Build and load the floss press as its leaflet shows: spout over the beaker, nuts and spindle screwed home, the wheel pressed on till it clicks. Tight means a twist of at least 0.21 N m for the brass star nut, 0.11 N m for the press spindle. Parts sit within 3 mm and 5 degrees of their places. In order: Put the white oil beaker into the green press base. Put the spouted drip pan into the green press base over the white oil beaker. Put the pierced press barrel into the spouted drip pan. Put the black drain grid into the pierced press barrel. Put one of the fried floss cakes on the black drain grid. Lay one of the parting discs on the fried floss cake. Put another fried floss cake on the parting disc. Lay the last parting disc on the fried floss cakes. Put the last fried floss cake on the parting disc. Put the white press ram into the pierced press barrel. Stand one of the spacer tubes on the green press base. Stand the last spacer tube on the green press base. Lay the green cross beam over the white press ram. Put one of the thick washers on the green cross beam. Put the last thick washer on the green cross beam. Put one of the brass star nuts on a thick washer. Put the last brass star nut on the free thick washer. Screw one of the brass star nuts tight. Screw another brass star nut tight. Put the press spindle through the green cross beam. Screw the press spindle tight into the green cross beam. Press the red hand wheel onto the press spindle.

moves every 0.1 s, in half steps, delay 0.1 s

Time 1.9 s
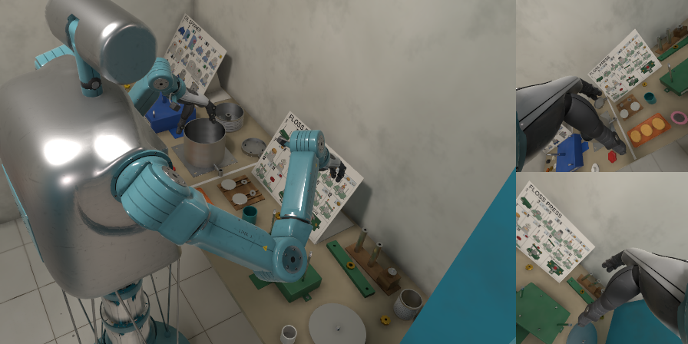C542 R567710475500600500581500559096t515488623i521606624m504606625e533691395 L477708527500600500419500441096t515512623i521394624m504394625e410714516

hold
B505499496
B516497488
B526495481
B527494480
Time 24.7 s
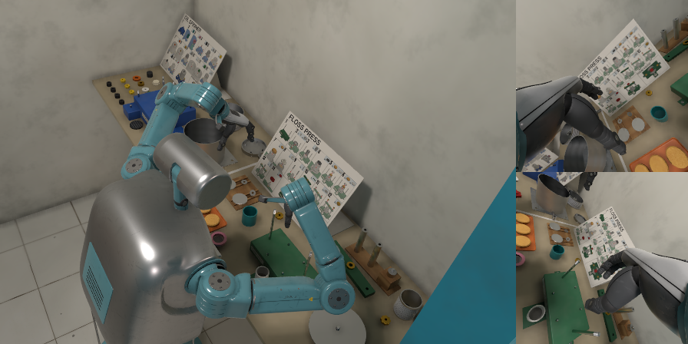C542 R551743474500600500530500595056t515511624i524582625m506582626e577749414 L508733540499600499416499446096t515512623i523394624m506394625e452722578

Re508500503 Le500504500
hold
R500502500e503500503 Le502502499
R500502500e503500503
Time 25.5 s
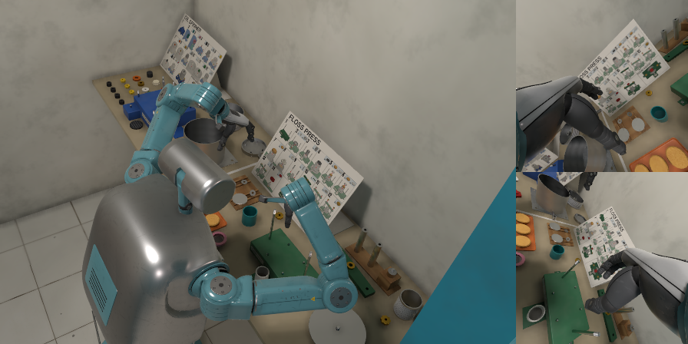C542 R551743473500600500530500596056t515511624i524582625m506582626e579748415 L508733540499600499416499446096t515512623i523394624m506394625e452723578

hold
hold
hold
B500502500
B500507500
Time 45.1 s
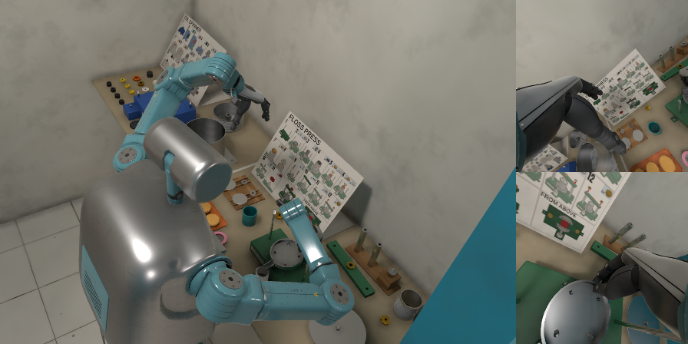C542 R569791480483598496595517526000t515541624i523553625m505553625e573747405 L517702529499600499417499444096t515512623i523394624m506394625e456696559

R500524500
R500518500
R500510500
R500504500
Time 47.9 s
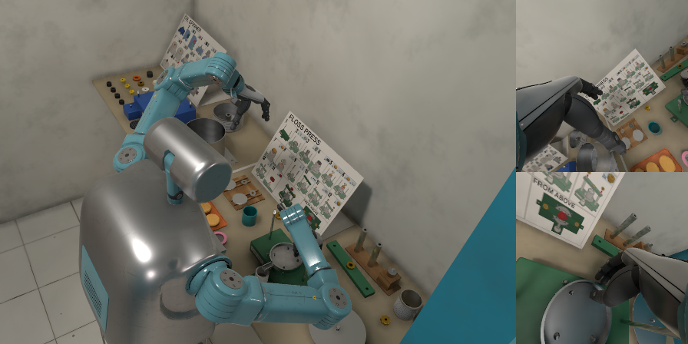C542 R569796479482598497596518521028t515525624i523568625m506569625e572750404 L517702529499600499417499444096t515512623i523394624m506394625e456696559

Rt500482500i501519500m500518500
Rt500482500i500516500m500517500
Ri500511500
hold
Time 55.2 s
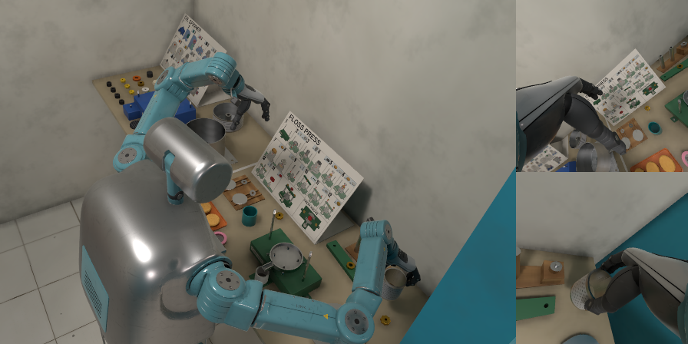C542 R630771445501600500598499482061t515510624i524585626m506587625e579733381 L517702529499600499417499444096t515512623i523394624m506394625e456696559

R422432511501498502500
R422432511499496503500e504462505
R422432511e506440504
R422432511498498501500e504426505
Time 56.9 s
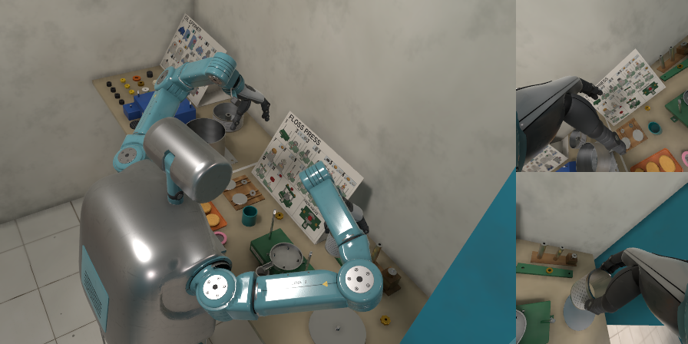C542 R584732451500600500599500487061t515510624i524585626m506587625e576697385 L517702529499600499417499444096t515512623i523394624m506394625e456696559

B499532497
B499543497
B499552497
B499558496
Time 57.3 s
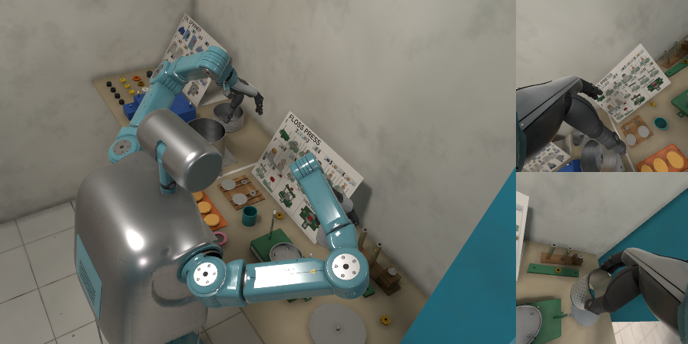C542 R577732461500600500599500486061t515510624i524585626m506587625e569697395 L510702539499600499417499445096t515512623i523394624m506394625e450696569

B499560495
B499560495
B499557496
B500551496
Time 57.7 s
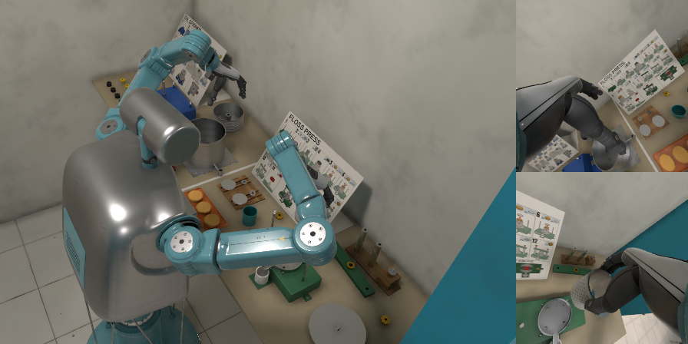C542 R562732481500600499599500485061t515510624i524585626m506587625e553697415 L497702560499600499416499446096t515512623i523394624m506394625e436696591

B500542497
B499532498
B499519499
Rt500517498i500491499 B500507499
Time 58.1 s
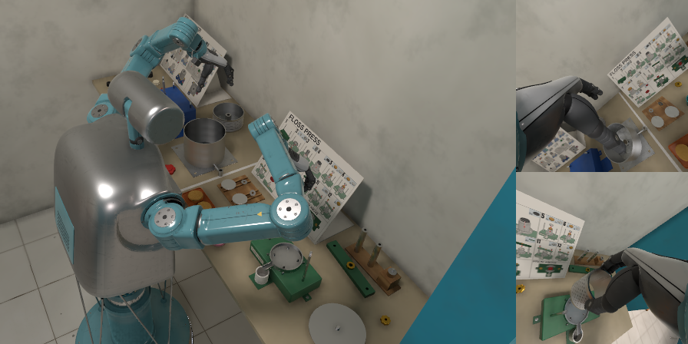C542 R551732497500600499599499484061t515510624i524585626m506587625e542697430 L487702576499600499415499447096t515512623i523394624m506394625e427696607

hold
L503500497
hold
hold
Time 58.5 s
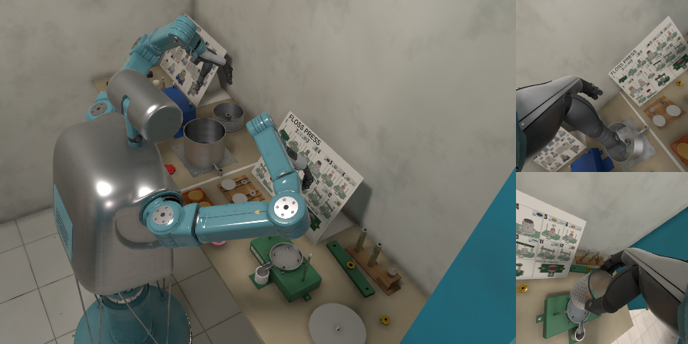C542 R551732497500600499599500484061t515509624i524585625m506587625e541697431 L487702577499600499415499447096t515512623i523394624m506394625e426696609

hold
hold
R502514490500496500500e499500483 L487508510500504500500t500497501i500506501m500503500e475502507
R504532479500492500500e495498465 L470516527503510501500t500492501i500512501m500509500e439506516
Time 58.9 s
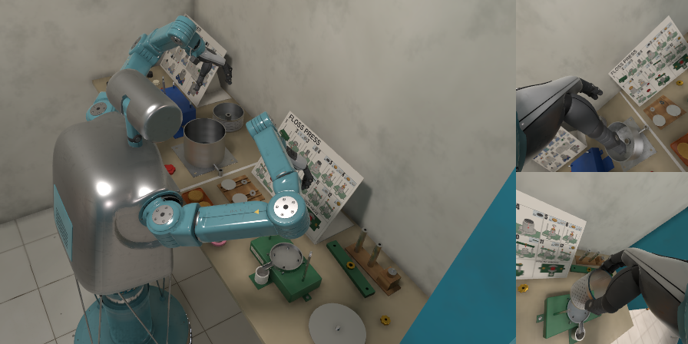C542 R551732497500600499599500484061t515509624i524585625m506587625e541697432 L486702577499600499415499447096t515512623i523394624m506394625e426696609

R507554466500490500500e493502446 L451526542503516501500t500489501i501514501m500512500e413520522
R509572456500488500500e493520437 L438532552503518501500t500488500i501512500m500512500e403540524
R510584449500488500500e495540430 L429540561503520501500t500489500i500504500m500512500e392552518
R511592447501488502500e492552429 L424544565503520501500t500495500i500504500m500505500e381556508
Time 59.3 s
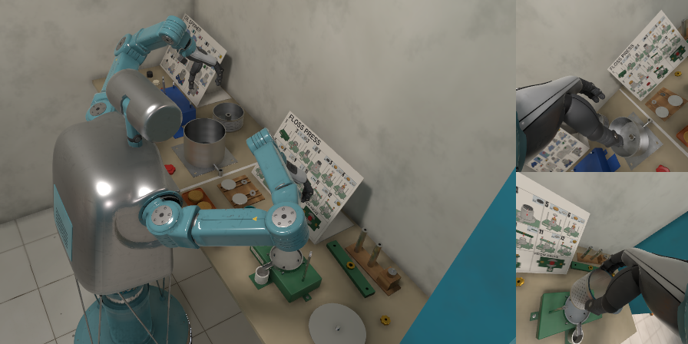C542 R552743491500600499600499491061t515509624i524585625m507587625e540698421 L477707585499600501410499455078t515501624i524410626m506406625e410700613

R512594449501486502500e488556429 L421546569503520501500i499500500m501500500e374554493
R511594451500486500500e485560437 L421548569503520501500t500495500i500503500m500501500
R507584462500488500500 L423550568503520503500t500498500i500501500m500503500
R505570476500492500500t502518499m500490499 L423550568505518502500t500496500i500502500
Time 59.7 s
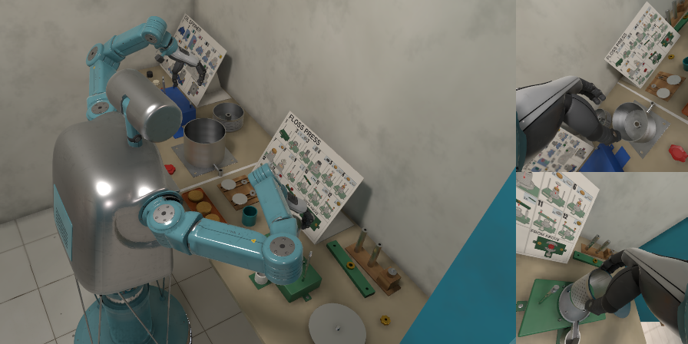C542 R554764480500600500600500501061t515509624i524585625m507587625e538710407 L461717600499600503405500469068t515495624i523413626m507411625e383712612

R503548488 L423550568504518500500t500490500i500505500m500506500
R500530496 L422552566503520501500t499500500i500500499m500501500
R500512500 L424554565503520501500t500503500i500499500m500499500
L426556564504520500500i500497500e439514448
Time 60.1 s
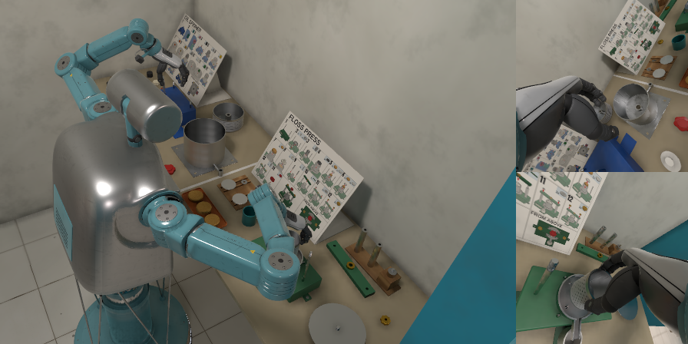C542 R555775477500600500600500504061t515509625i524585625m507586626e536716403 L444728614499600506401500483056t515487625i524416625m506416625e360716601

L426560564504520500500
L428562563504520500500
R500500500 L430566563504520500500
L432568559504520500500
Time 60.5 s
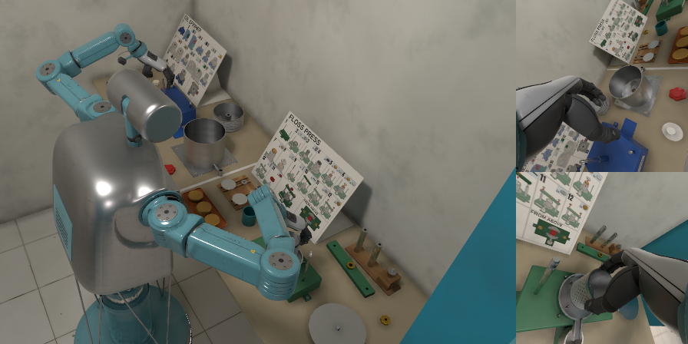C542 R555775477500600500600500504061t515509625i524585625m507586626e536716403 L429741628500600509400500498064t515493625i524414625m506414625e349719591

L433572557504520500500
L435576556504520500500
L441580553504520500500e504516505
L445584549504520500500
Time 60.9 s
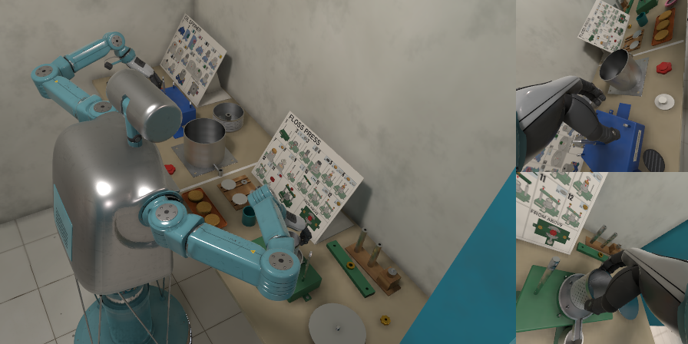C542 R555776477500600500600500504061t515509625i524585625m507586626e536716403 L415756640502599511401501512064t515493625i524414625m506414625e346720588

L450590545506520499500
L454596538506520499500
L461602531504520500500
L472604526504520500500
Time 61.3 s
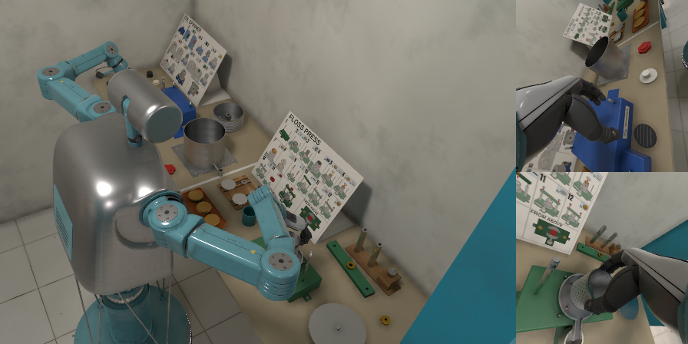C542 R555775477500600500600500504061t515509625i524585625m507586626e536717403 L404776650505599513404502527064t515493625i524414625m506414625e349723591

L481594517504520500500
L489580509504520498500
L493560503504516500500
L486560504502512505500m501498503
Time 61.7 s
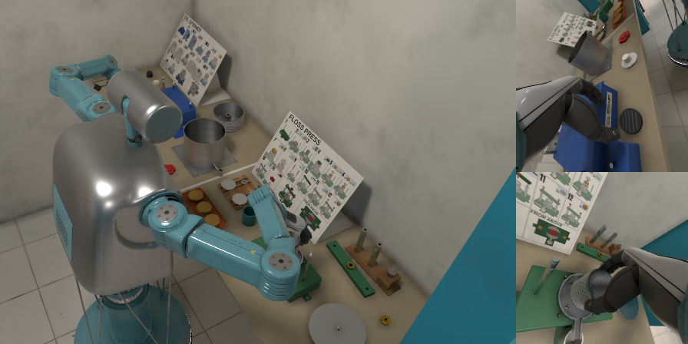C542 R555775476500600500600500504061t515509625i525585625m507586626e536716403 L401793654511598515409504541063t515493625i524414625m506417622e355725597

L485556505
Lm502497508
Lm502497510
R499498507 L499506507498500501500m503497511
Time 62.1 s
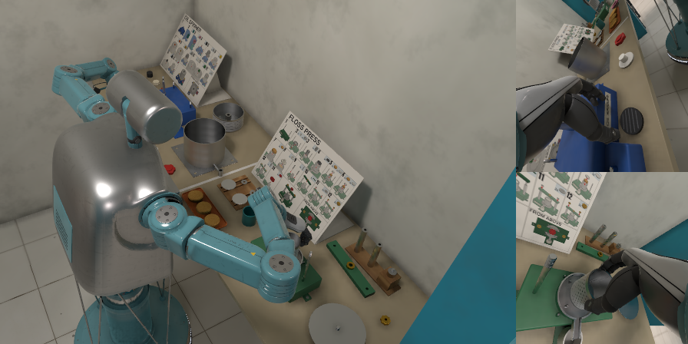C542 R555776476500600500600500504061t515509625i525585625m507586626e536717403 L402794654517597516412508546062t515493624i524414625m504417617e357726598

Lm503496511
L510500508501500502500m502495504
Lm500494502
L508500503m499493501
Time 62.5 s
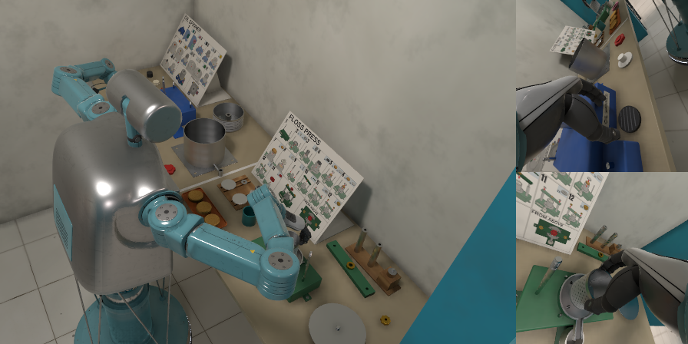C542 R555776477500600500600500504061t515509625i525585625m507586626e536717403 L400795655519597515412509547063t515493624i524414625m509417627e357726598

Lm499493500
Lm498493499
Lm498493498
Lm497492498
hold
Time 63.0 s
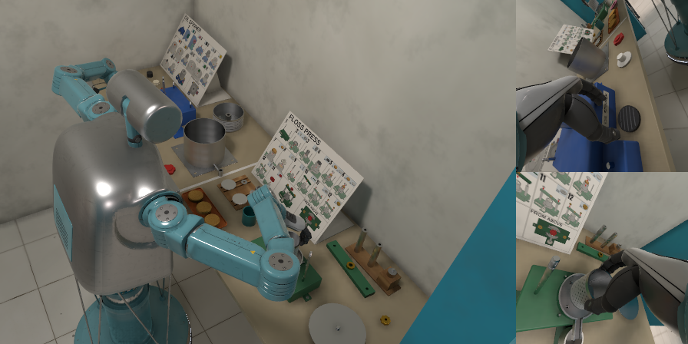C542 R555776477500600500600500504061t515509625i525585625m507586626e536717403 L400795655517597516412508547063t515493624i524414625m509416626e357726598

R503502501 L509498500498502501500t500496500i500504500m497503500
R504508505498500501500 L505498498494512507500t500491500i500510500m497511500
R504516505 L500500496491522513500t500488500i500512500m498512500
R503526503497500499500t502518498i498491500 L496508491490526516500t500489500i500512500m499513500
R501530502497500499500 L497512488490528516500t500490500i500512500m500512500
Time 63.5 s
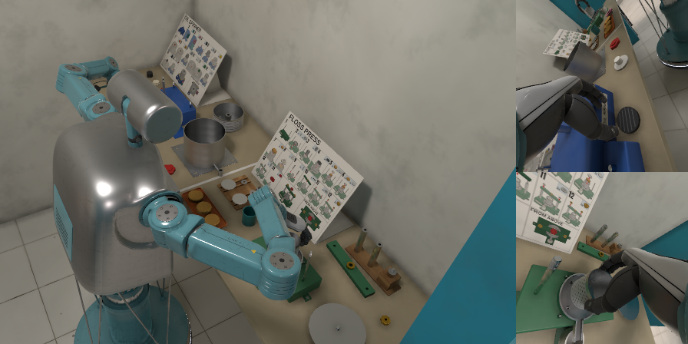C542 R556777477499600499600501504061t515509625i525585625m507586626e537717404 L400795654514598511416506554047t515485625i524422625m506425626e361725601

R500522500 L500512491492528517500t500490500i500512500m500511500
R500512500 L504510494494524516500t500490500i500508500m500506500
L503506497495514509500t500491500i500506500m500504500
Lt500495500
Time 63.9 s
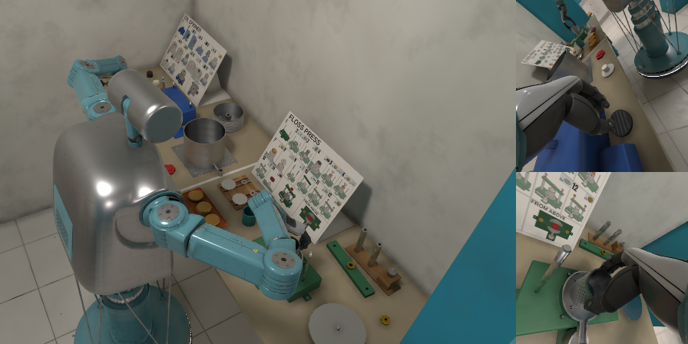C542 R556782477500600498600500504061t516509625i524585625m506586626e537719405 L400798652504600503428500570021t515473625i524436626m506438626e370724607

R500500500 Lt500499499m500502499
Lt500498500m500500499
hold
hold
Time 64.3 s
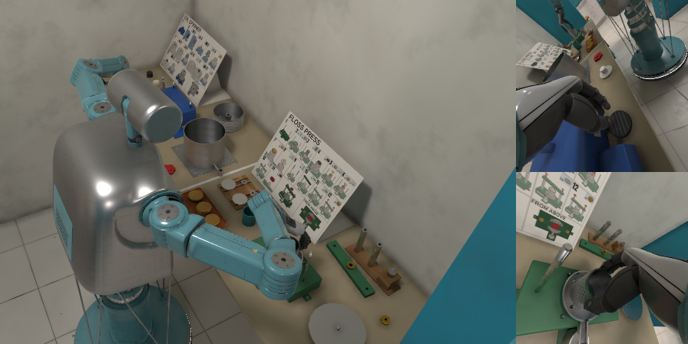C542 R556782477500600498600500504061t516509625i524585625m506586626e537719405 L400798652503600502430500571013t516468624i524439626m506440625e371724608

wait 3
Rt500518498m500491498
hold
hold
R499500498
hold
hold
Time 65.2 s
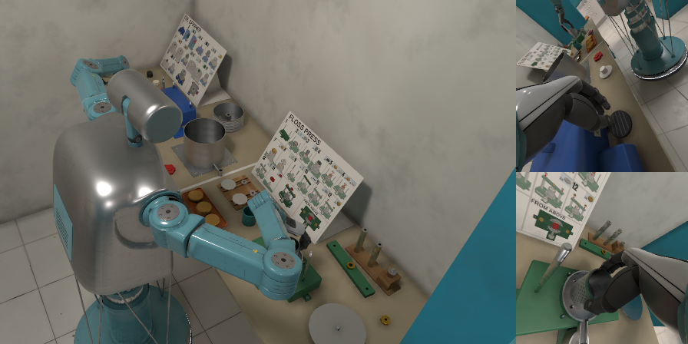C542 R556782477500600498600500504061t516509624i524585626m506586625e537719405 L400798652503600502429500571012t516467625i524440626m506439625e371724608

L501510502
L501522502
L502534504
Rt499518499i500492500 L504540505
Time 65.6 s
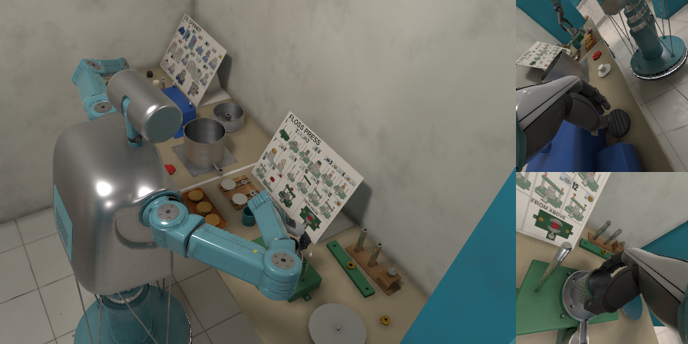C542 R556782477500600498600500504061t516509624i524585626m506586625e537719405 L400801652503600502429501571012t516467625i524440626m506439625e373724608

L503532503
L503520501e510514502
L501508502
hold
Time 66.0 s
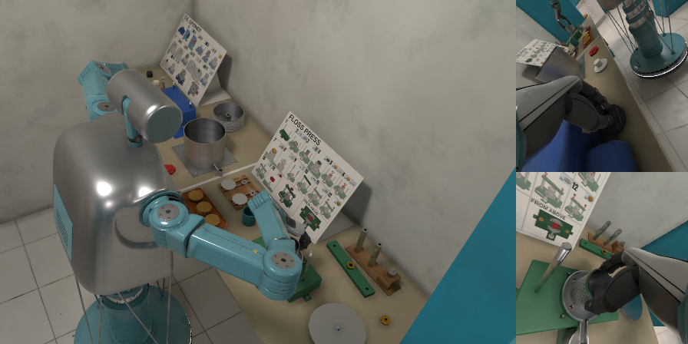C542 R556782477500600498600500504061t515509625i524585626m507586625e537719405 L401807652503600502429501571012t516466625i524440626m506439625e378727610

hold
Lt499501500
hold
L500502500
hold
L500504500
Rt501518498
L500502496
L503502492
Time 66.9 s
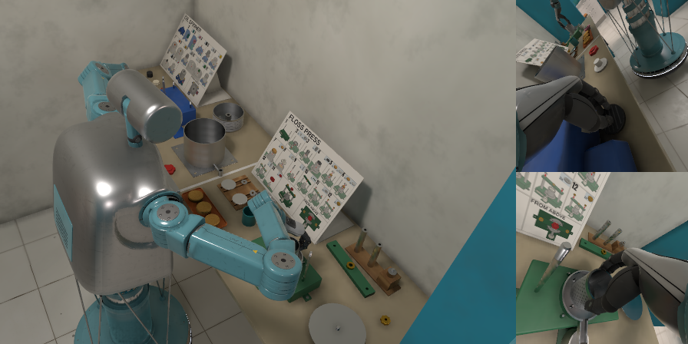C542 R556782477500600498600500504061t515509625i524585626m507586625e537719405 L401807652503600502429500571012t515467625i524440626m506439625e378727610

L506502484
L509502481t501499499
L510502478t501499499
L510502478
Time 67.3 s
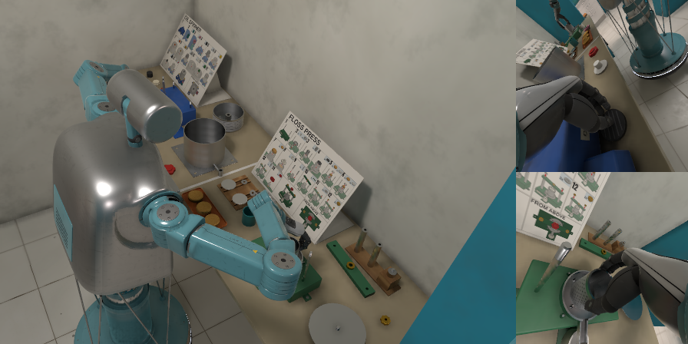C542 R556782477500600498600500504061t515509625i524585626m507586625e537719405 L402807649503600503429500571013t514468624i524440626m506439625e374726609

L508502479t501499500
L509502481
Rt502518498i498492499 L507502481
L507502486
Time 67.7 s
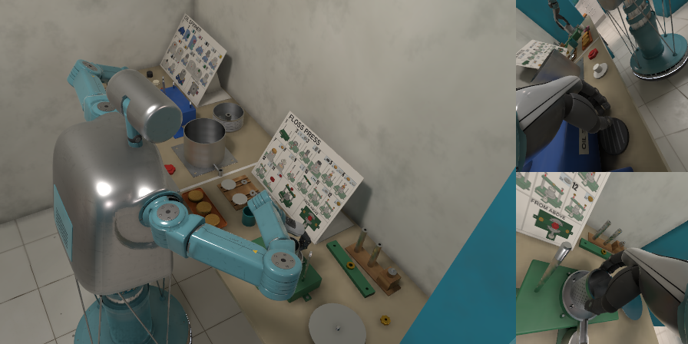C542 R556782477500600498600500504061t515509625i524585626m507586625e537719405 L404807645503600503429500571013t514468624i524440626m506439625e370724607

L503502492
Lt502498500
hold
hold
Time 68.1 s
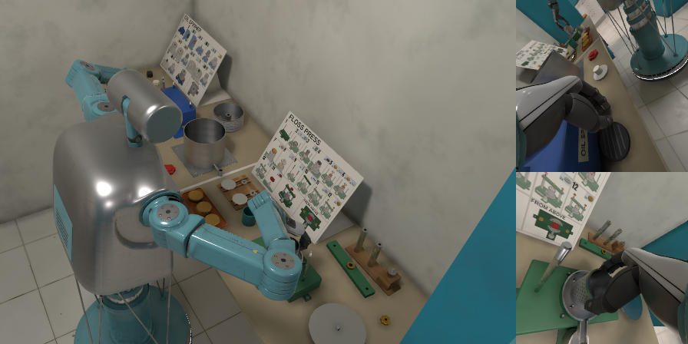C542 R556783477500600498600500504061t515509624i523585625m506586625e537719405 L404807644503600503429500571012t515466624i524440626m506439625e368724606

L500494500498506501500t500504501i500497500m500497501
L499486503496510502500t499510501i500491500m500491501
L496472511496512502500t499515500i500486500m500486500
L493466519499514503500t499518500i500483500m500484500
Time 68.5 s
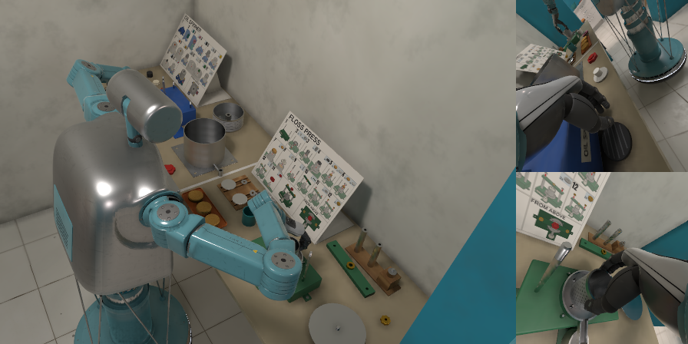C542 R556783477500600498600500504061t515509624i523585625m506586625e537719405 L404805644502600501433501574023t516472625i524434626m506434626e369724606

L493472519499514503500t500518500i500483500m500483500
L496484515496512502500t500518500i500483500m500483500
L497494508t500518500i500483500m500482500
Lt500515500i500486500m500482500
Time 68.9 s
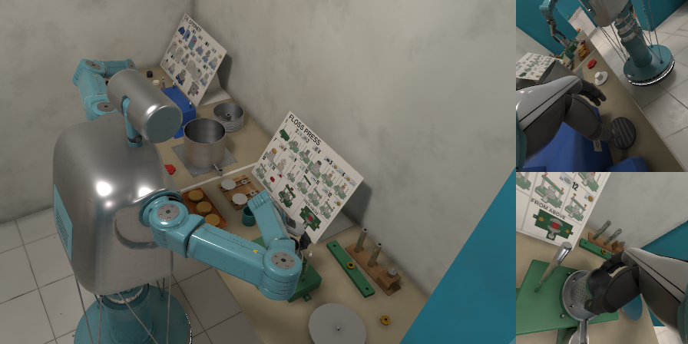C542 R556783477500600498600500504061t515509624i523585625m506586625e537719405 L403800647501600499440501580067t515494625i524412626m506412626e373724608

Lt500516498i500488499m500485500
hold
Li500495499
Li500496499
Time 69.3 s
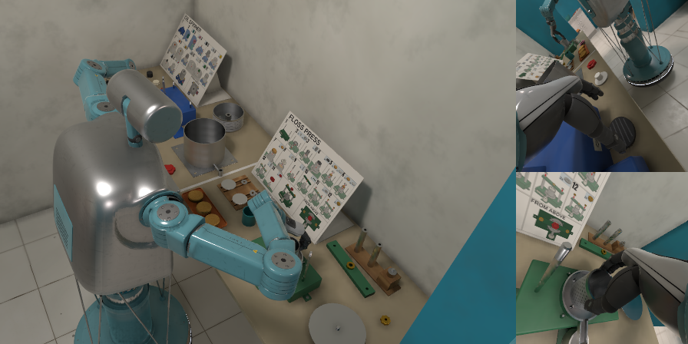C542 R556783477500600498600500504061t516509624i523585625m506586625e537719405 L403800647501600499440501580096t515511623i524397625m506395626e374724609

hold
hold
L500500500500502500500
hold
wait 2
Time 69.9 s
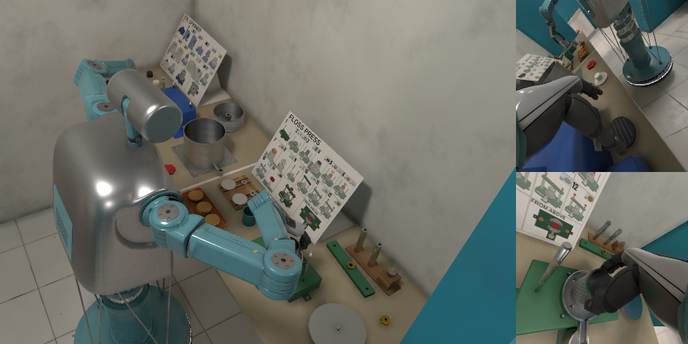C542 R556783477500600498600500504061t516509624i523585625m506586625e537719405 L403800647501600499441501580096t515512623i524394624m506394626e374724609

L500502504500508500500
L501506508500516500500
L501508508500514500500
L499510503
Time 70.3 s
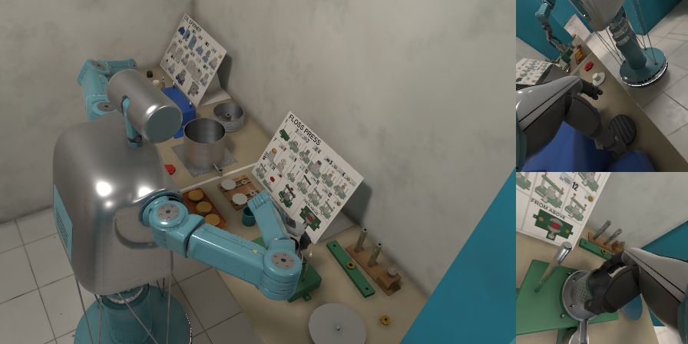C542 R556783477500600498600500504061t516509624i523585625m506586625e537719405 L403801648501600499447502584096t515512623i524394624m506394626e377725610

Rt500518498i500492500 L498512501
L500512500
L500512500
L500512500
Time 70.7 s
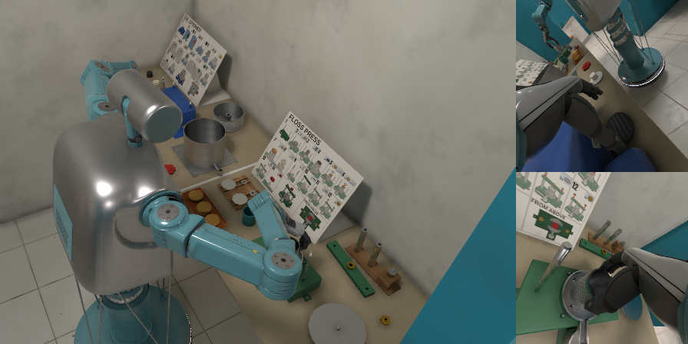C542 R556783477500600498600500504061t515509624i524585625m506586625e537719405 L403803649501600499448501585096t515512623i524394624m506394626e379726611

L500512500
L500512500
L500512500
L500512500
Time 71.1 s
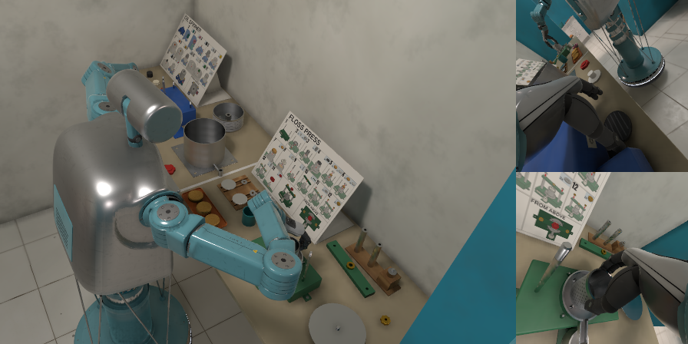C542 R556783477500600498600500504061t515509624i524585625m506586625e537719405 L403806649501600499447501585096t515512623i524394624m506394626e380727611

L500512500
L500510500
L500510500
L500508500
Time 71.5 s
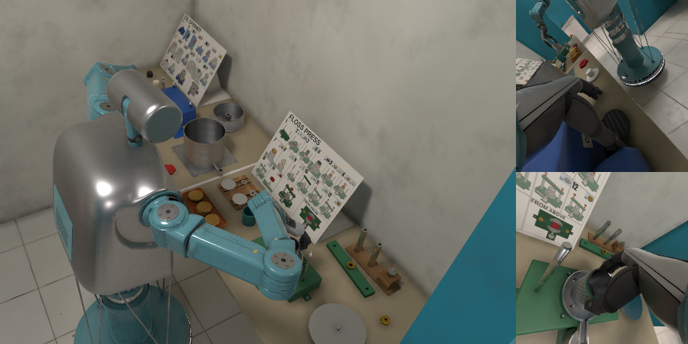C542 R556783477500600498600500504061t515509624i524585625m506586625e537719405 L403808649501600499447501585096t515512623i524394624m506394626e382729612

hold
hold
Lt500499500i500504501
Lt500494501i500510501m500506499
Lt500488502i500514501m500511500
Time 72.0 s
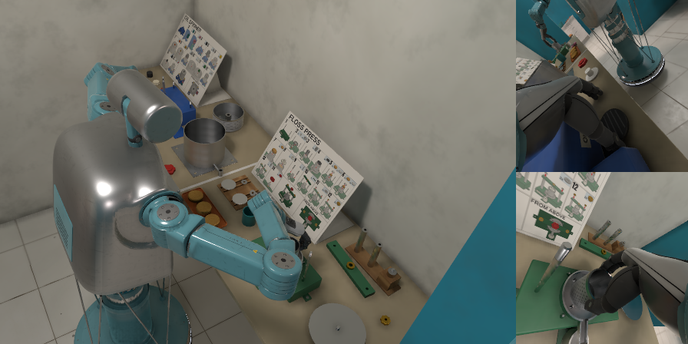C542 R556783477500600498600500504061t515509624i524585625m506586625e537719405 L403809649501600499447501585096t515511623i524397625m506394626e382729612

Lt500485501i500512500m500512500
Lt500487500i500504500m500512500
Lt500497500i500504500m500505500
Lt500497500m500505500
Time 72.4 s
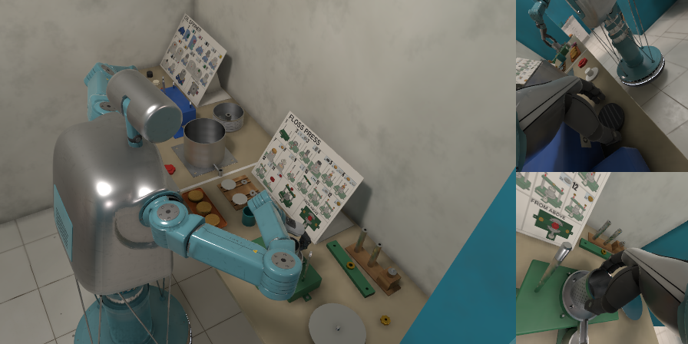C542 R556783477500600498600500504061t515509624i524585625m506586625e537719405 L403809649501600499447501585073t515496625i524410625m506408625e382729612

Lt500495500m500501500
Lt500501500
Lt500499500i500501500m500502500
Lt500501500m500501500
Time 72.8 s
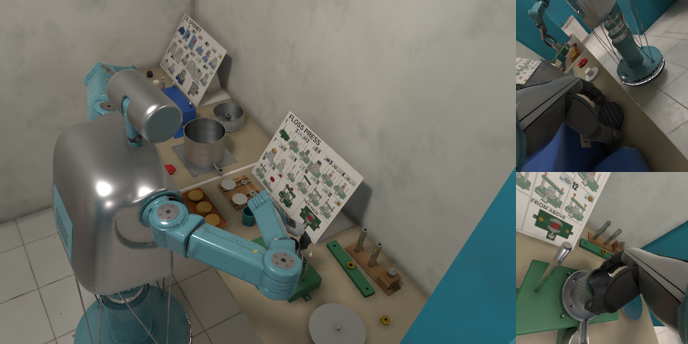C542 R556783477500600498600500504061t515509624i524585625m506586625e537719405 L403809649501600499447501585068t515494625i524412625m506411625e382729612

Lt500499500
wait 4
L500502500
hold
hold
Lt500498500i500503500m500503500
Lt500496500i500505500m500505500
Li500505500m500505500
Lt500496500i500505500m500505500
